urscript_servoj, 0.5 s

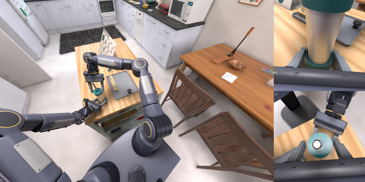R joints 19 66 67 64 136 -101 -101, 512 -80 151, -40 31 -86, 60 80 1, 68. L joints -6 60 2 107 118 39 3, 511 -77 28, 39 -83 -41, -91 -42 0, 65. Torso joints 456. Base. Camera 31 -48 680, 45 -38 -81, -64 -77 0
servoj([0.3266, 1.1569, 1.1729, 1.1087, 2.3698, -1.7573, -1.7621]) # right
rq_move(97) # right
servoj([-0.1053, 1.0416, 0.0432, 1.8627, 2.0566, 0.6827, 0.0526]) # left
rq_move(105) # left
set_torso([0.456])
set_base([0.000, 0.000, 0.0000])

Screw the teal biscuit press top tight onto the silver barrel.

servoj([0.2221, 1.2075, 1.1547, 0.9903, 2.2974, -1.9225, -2.0293]) # right
servoj([-0.1052, 1.0412, 0.0435, 1.8626, 2.0554, 0.6825, 0.0538]) # left
rq_move(127) # left
